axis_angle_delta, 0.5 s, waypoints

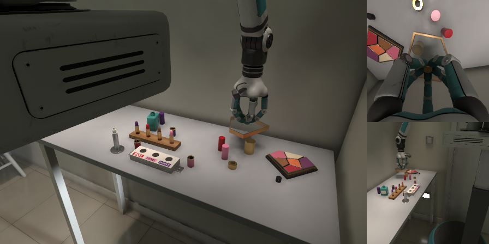R 645 6 109, 0 0 -100, 80 60 0, 13, tips 0 -15 143, 14 -5 142, 9 12 142, -8 12 142, -14 -4 142. Base. Camera -13 -269 454, 68 57 -46, 63 -77 -1

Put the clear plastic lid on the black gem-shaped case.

position: -0.2 -7.2 0.0; rotation: 0.00 0.00 -1.00 46.5; gripper: 0.0; thumb: 0.0 1.1 -0.7; index: -1.8 0.6 -1.2; middle: -1.0 -1.4 -1.2; ring: 1.0 -1.5 -1.2; little: 1.8 0.6 -1.2
base: -0.1 0.0 0.0
